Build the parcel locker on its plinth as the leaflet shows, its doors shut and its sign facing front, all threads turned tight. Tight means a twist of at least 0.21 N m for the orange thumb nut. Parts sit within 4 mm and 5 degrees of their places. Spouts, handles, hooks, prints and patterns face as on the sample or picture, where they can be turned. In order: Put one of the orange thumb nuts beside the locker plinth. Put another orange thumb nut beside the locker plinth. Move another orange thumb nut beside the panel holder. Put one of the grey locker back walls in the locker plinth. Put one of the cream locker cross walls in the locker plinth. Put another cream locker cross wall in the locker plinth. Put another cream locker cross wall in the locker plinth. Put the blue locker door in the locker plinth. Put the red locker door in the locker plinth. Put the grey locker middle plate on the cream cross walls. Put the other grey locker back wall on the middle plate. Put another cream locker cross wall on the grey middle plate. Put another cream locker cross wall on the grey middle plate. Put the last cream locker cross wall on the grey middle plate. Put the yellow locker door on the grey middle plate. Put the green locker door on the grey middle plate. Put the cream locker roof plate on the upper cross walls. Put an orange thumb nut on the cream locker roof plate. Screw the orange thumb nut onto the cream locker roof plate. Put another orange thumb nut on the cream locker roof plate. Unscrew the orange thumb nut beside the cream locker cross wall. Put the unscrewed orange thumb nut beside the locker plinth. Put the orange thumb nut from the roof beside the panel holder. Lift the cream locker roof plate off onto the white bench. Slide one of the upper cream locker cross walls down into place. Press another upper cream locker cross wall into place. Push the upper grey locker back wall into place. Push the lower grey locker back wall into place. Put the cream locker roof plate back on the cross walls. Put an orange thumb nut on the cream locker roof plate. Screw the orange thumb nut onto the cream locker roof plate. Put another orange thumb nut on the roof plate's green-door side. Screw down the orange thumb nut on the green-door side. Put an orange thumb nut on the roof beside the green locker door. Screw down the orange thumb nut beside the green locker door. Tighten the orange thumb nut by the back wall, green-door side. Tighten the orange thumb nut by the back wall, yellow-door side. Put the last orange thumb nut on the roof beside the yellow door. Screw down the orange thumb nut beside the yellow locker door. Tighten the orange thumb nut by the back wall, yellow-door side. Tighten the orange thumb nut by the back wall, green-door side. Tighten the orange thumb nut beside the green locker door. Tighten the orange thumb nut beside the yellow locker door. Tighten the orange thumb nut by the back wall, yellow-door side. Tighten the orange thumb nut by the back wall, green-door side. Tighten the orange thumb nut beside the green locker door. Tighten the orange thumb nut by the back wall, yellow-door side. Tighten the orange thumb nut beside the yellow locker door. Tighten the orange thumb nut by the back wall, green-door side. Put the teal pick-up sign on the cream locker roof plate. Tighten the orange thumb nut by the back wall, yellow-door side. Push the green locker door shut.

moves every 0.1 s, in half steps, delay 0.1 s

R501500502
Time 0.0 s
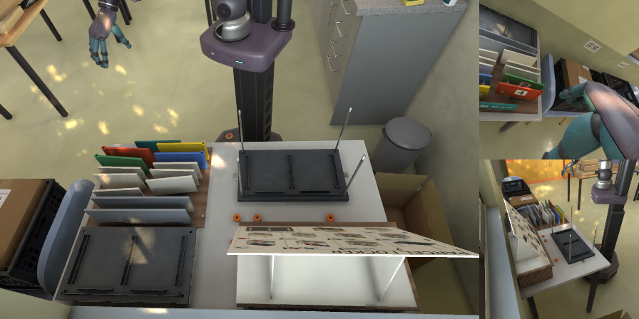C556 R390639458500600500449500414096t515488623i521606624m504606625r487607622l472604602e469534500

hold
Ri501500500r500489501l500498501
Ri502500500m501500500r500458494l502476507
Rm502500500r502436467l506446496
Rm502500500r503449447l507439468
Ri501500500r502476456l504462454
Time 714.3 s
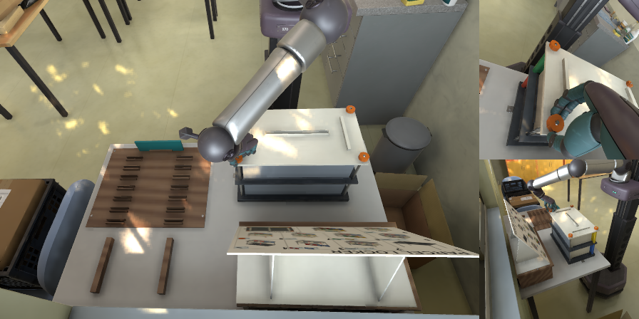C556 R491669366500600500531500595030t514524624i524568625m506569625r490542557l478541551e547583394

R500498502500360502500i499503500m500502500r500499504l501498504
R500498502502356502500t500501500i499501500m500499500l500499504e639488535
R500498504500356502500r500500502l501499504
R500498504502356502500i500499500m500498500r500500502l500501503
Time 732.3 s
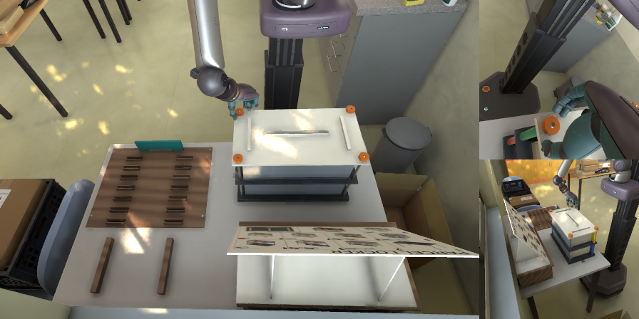C556 R495668414501600501563499577040t516518624i524572625m506573626r490541565l478539560e475546442

R528450499498424502500e530470487
R562458499500406500500
R594470498500394502500
R610480498500390502500
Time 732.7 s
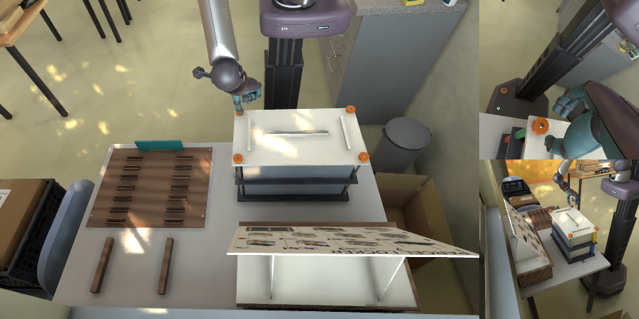C556 R500661413500600500525500597036t515522624i524572625m506572625r490540566l479539560e482541437

R618488498500390500500
R620492498500390500500
R622494500500390500500
R622496500500390500500e611494426
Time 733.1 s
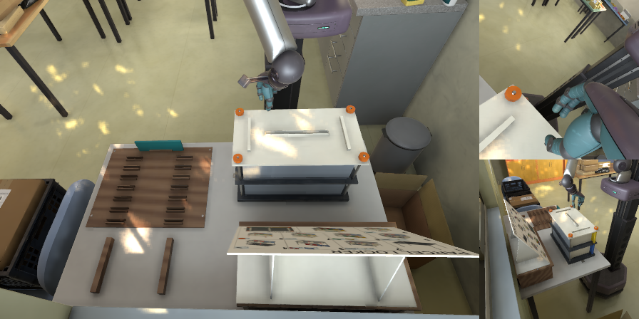C556 R520659413500600500461500592036t515522624i524572625m506572625r490540566l479539560e497538425

R624498500500390500500
R622498498500390500500
R620498498500390500500
R618498498500390500500
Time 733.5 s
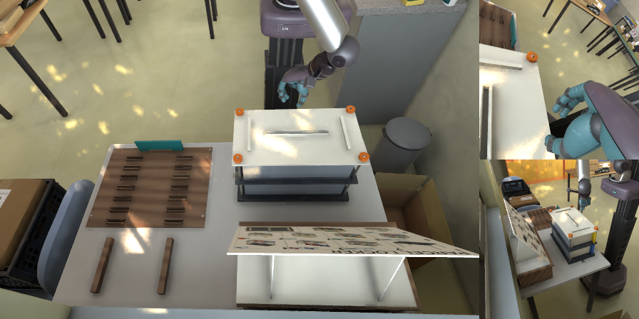C556 R540658412500600500413500550036t515522624i524572625m506572625r490540566l479539560e516538414

R616498500500390500500
R616500500500390500500
R614500500500390500500e594512482
R610504500500392500500
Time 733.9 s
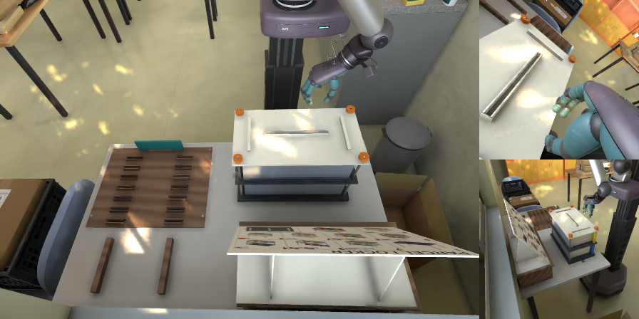C556 R558658412500600500400500496036t515522624i524572625m506572625r490540566l479539560e530539410

R606508500500392498500
R594514500500398498500
R574526501500412498500
R550538501498432498500
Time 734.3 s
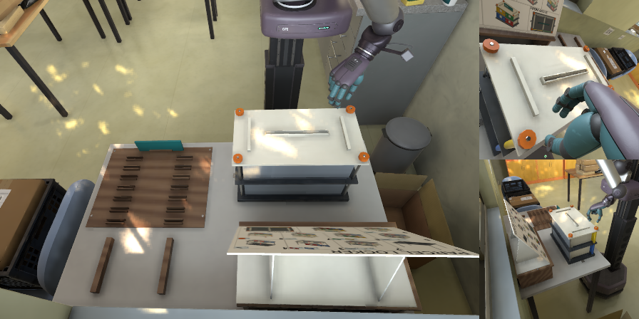C556 R578660411500600501427500432036t515522624i524572625m506572625r490540566l479539560e546542408

R526548502498450498500
R510546502498464500500
R502530502500480500500e508528484
hold
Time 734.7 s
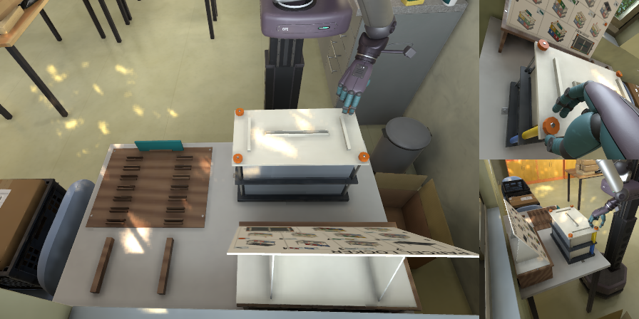C556 R583668411500600500450500413036t515522624i524572625m506572625r490540566l479539560e551547405

R498502502
hold
hold
Rt500504500i500496500m500495500
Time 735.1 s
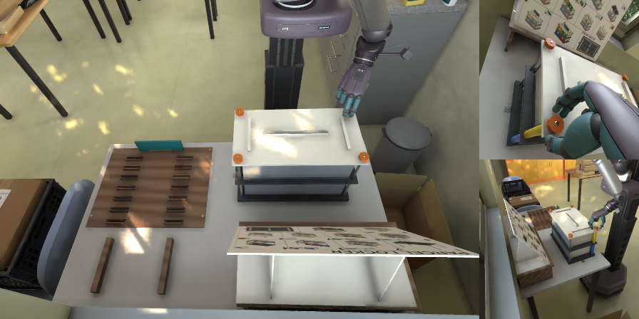C556 R583669411500600500451500413036t515522624i524572625m506572625r490540566l479539560e551548405

R498500500500502500500
R498500500500506500500i500496500m500495500
R498500502500510500500t500504500i500496500m500495500
R498498502500520500500i500496500m500495500
